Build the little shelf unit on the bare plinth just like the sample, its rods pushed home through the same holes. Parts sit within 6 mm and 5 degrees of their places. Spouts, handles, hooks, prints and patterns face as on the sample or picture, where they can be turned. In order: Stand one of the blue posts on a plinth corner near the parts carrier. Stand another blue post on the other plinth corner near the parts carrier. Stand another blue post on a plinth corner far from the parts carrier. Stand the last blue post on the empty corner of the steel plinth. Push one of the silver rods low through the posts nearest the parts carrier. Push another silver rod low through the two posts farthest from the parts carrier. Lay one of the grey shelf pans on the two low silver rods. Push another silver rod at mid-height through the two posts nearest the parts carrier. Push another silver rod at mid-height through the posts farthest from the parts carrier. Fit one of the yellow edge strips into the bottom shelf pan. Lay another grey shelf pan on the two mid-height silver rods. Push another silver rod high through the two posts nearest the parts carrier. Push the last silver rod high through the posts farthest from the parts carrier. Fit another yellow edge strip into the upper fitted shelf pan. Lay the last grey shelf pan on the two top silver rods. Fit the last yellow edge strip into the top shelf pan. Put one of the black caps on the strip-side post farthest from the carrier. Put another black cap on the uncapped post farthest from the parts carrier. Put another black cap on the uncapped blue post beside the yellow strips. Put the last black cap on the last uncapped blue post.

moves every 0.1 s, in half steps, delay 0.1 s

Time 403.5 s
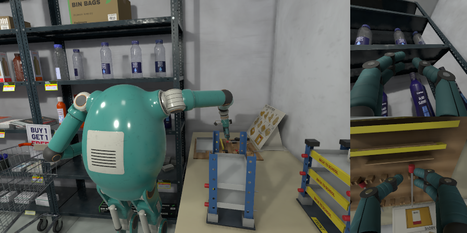C512 R595616595517598507513491599019t500481646i512518647m488517646e569533523 L400553579539417541591527468012t500515645i512486647m488486646e334596495

R502532510
R504528506500500498500
R504526504e492510512
R504520502
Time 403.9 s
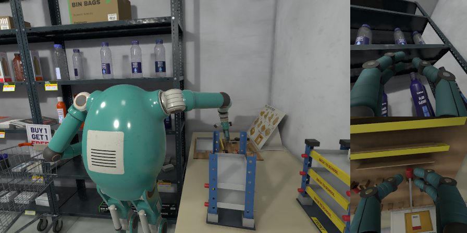C512 R595622597519598506513492599019t500481646i512518647m488517646e567537527 L400553579539417541591527468012t500515645i512486647m488486646e334596495

R502512502
hold
hold
hold
